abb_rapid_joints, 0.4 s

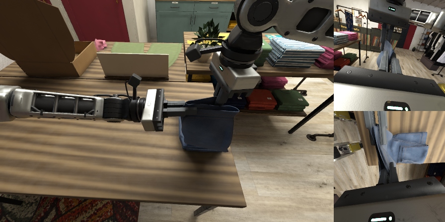R joints 98 42 -85 117 100 -96 -22, 371 -133 1085, 0 2 -100, 99 12 0, 4. L joints 79 39 -110 111 38 31 29, 357 -64 1083, -5 -99 9, -100 5 -4, 8. Torso joints 472. Base. Head 0 49. Camera 118 0 1343, 66 0 -75, 0 -100 0
T_ROB_R: MoveAbsJ [97.6,42.5,-84.9,117.2,100.0,-95.5,-21.6], vmax, fine, tool0;
T_ROB_R: g_MoveTo 3.7;
T_ROB_L: MoveAbsJ [79.2,39.5,-109.6,110.9,37.9,31.2,29.4], vmax, fine, tool0;
T_ROB_L: g_MoveTo 7.8;
Set_torso [472.1];
Set_base [0.0,0.0,0.0];
Set_head [-0.1,48.6];

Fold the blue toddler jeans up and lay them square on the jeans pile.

T_ROB_R: MoveAbsJ [97.6,42.6,-84.9,117.2,100.0,-95.6,-21.6], vmax, fine, tool0;
T_ROB_R: g_MoveTo 4.7;
T_ROB_L: MoveAbsJ [77.2,41.9,-109.5,110.0,36.8,36.6,28.8], vmax, fine, tool0;
T_ROB_L: g_MoveTo 8.3;
Set_head [0.1,48.6];
